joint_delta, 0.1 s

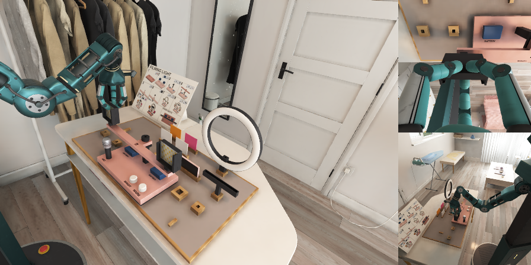R joints -63 33 94 35 -103 136, 237 448 231, -3 -4 -100, 55 -83 2, 15, tips 0 -13 149, 10 6 150, -19 11 152. Torso joints 771. Base. Camera 739 -209 595, -18 84 -51, 96 27 11

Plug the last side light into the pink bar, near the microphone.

R499501500499500501530t500481504i518510503m492504500 B500500500
